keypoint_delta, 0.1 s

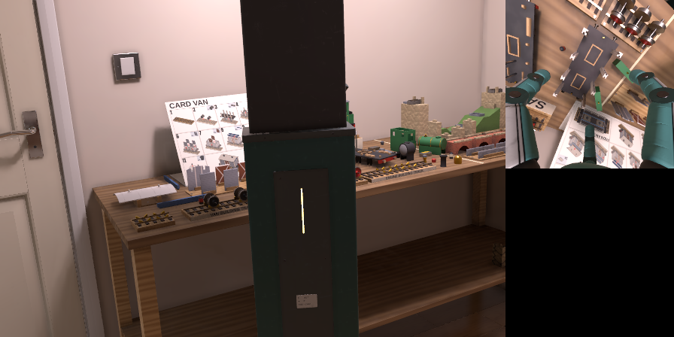R 202 272 1667, 0 100 0, -90 0 -43, 133, tips 0 -75 153, 65 37 153, -65 37 153. Base. Camera 436, -2 24 97, 100 7 0

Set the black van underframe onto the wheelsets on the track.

R500499499503500502495501498t500500500i501500500m500501500
